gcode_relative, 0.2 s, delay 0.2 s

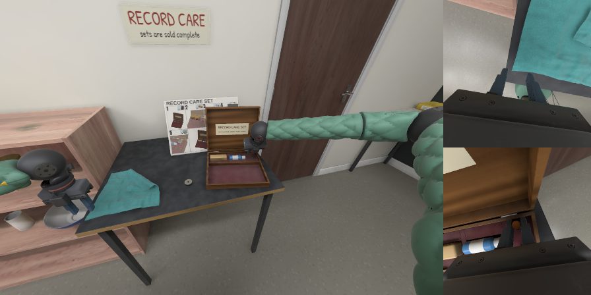R 795 -303 39, 45 -6 -89, -12 -99 0, 16. L 544 417 56, 0 0 -100, 8 -100 0, 40. Base. Camera 147 -14 535, 82 -15 -56, -18 -98 0

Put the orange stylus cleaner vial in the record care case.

T1 G91 G1 X0.8 Y-0.2 Z0.3 A-0.1 B-0.1 C0.0 S30.5
